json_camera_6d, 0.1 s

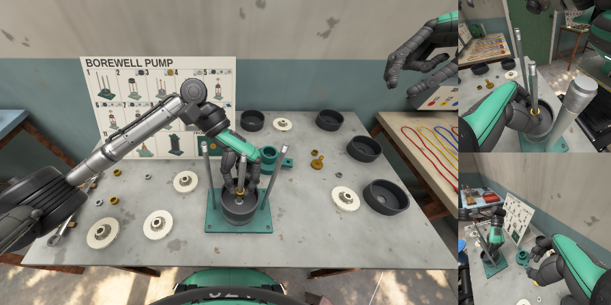R 294 -115 295, -45 77 46, -57 -64 51, 16, tips 15 31 124, 24 62 125, 7 62 125, -10 40 66, -21 39 59. L 24 84 388, -6 95 31, -100 -8 5, 5, tips 15 -33 124, 16 -61 125, 7 -45 63, -10 -43 56, -22 -42 51. Base. Head 0 45. Camera 471, 0 -63 -78
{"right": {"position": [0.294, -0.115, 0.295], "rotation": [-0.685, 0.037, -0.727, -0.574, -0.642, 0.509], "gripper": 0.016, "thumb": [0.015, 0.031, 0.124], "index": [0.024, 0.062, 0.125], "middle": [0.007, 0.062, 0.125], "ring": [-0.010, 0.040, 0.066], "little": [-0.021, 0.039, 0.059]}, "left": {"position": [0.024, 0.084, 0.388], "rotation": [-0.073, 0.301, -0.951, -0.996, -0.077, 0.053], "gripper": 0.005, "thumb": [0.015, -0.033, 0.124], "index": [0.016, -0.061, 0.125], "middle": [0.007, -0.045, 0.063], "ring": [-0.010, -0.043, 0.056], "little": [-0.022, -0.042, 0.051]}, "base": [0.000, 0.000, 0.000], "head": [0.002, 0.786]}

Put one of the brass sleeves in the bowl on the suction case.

{"right": {"position": [0.294, -0.115, 0.295], "rotation": [-0.686, 0.037, -0.727, -0.574, -0.642, 0.509], "gripper": 0.016, "thumb": [0.015, 0.031, 0.124], "index": [0.024, 0.062, 0.125], "middle": [0.007, 0.062, 0.125], "ring": [-0.010, 0.040, 0.066], "little": [-0.021, 0.039, 0.060]}, "left": {"position": [0.024, 0.098, 0.406], "rotation": [-0.072, 0.304, -0.950, -0.996, -0.075, 0.051], "gripper": 0.000, "thumb": [0.017, -0.047, 0.120], "index": [0.018, -0.047, 0.121], "middle": [0.006, -0.045, 0.063], "ring": [-0.010, -0.043, 0.055], "little": [-0.022, -0.042, 0.051]}, "base": [0.000, 0.000, 0.000], "head": [0.001, 0.784]}
